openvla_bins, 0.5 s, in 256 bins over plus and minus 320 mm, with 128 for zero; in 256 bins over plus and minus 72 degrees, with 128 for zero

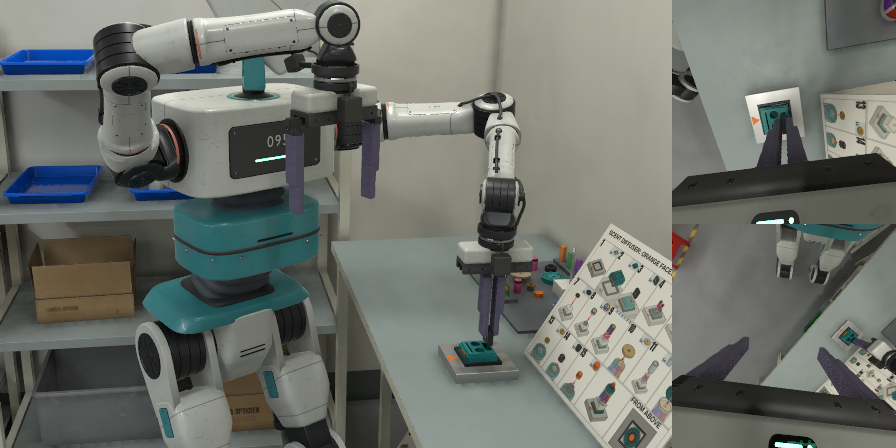R -4 -41 1228, -2 95 32, 78 -19 60, 128. L 286 194 1505, -2 95 32, 99 -3 14, 9. Base. Camera 1514, 1 -95 -31

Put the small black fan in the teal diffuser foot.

128 128 128 128 128 128 255 128 132 129 128 128 128 0 128 128 128
